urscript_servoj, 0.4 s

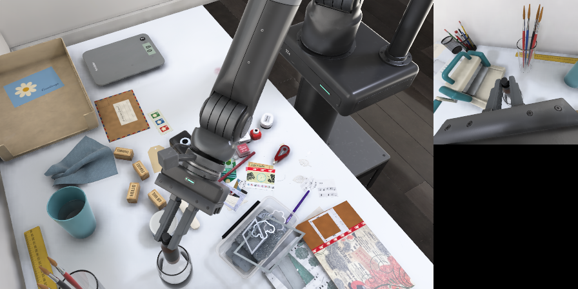R joints -32 36 -2 100 -2 -11 3, 716 385 185, 71 41 -57, 50 -87 0, 17. Camera 757 637 772, -28 -53 -80, -88 47 0
servoj([-0.5564, 0.6353, -0.0393, 1.7429, -0.0399, -0.1970, 0.0604])
rq_move(216)

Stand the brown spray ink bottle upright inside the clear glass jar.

servoj([-0.5670, 0.7184, -0.0516, 1.7477, -0.0398, -0.2854, 0.0703])
rq_move(255)
